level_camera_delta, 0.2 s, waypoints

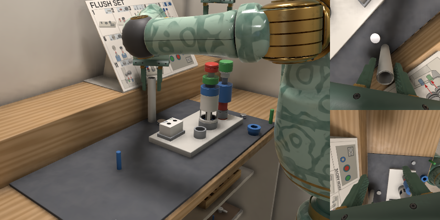R 183 184 1250, 0 100 0, 93 -1 -36, 68. L -39 354 1068, 0 100 0, -100 0 9, 36. Base. Camera 483, 0 38 93, 100 -1 0

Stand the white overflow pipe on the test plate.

R500500500 L500501499501500500464 B500500500
